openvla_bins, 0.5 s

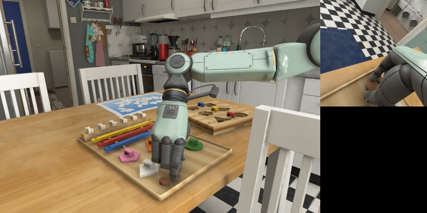R 39 153 526, 1 96 27, -28 26 -92, 13, tips 20 34 149, 21 79 150, 8 53 90, -13 49 79. Camera 321, -2 -96 -28

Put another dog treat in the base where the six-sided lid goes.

128 128 127 128 128 128 5 128 134 128 129 121 129 128 128 128 128 128 128
